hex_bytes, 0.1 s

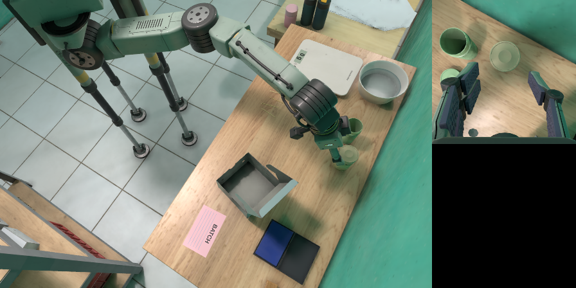R 241 745 312, 42 91 -2, -5 0 -100, 68. Camera 874, -10 91 41, 99 11 0

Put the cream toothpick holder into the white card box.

8028038CD8008008006F3
